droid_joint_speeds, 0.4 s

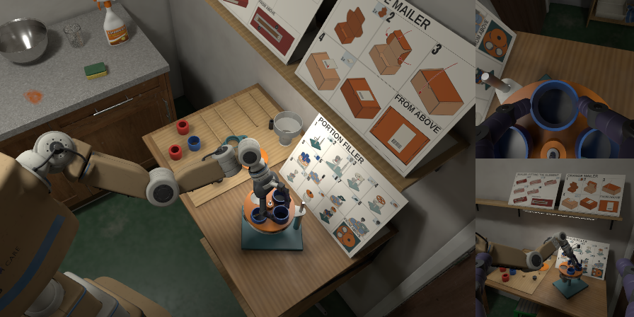R joints 81 42 -28 139 -51 4 -149, 284 -25 603, 18 98 -7, 98 -18 1, 126, tips 0 -74 146, 0 74 147. L joints 54 17 52 57 -16 -89 40, 564 546 199, 56 -15 -81, -26 -97 0, 43, tips 0 30 145, 0 -30 146. Torso joints 681. Base. Camera 704 -8 1289, -27 51 -82, 89 46 0

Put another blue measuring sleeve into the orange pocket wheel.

[0.00, 0.00, 0.00, 0.00, 0.00, 0.00, 0.00, 0.00, 0.000, 0.000, 0.000, 0.000, 0.000, 0.000, 0.02, 0.07, -0.16, -0.19, 0.07, 0.07, 0.04, 0.77, 0.000, 0.000, 0.000, 0.000, 0.000, 0.000, 0.000, 0.000, 0.000, 0.000]
